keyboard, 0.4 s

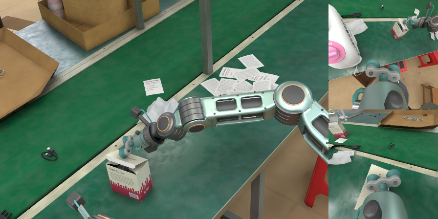R -211 909 995, -80 55 23, 18 -15 97, 40. L -194 752 556, -17 78 60, 93 -9 37, 40. Camera 1069, -6 61 79, 100 10 0

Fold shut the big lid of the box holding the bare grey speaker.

R> a8 f24 s14 i3 q2 l1
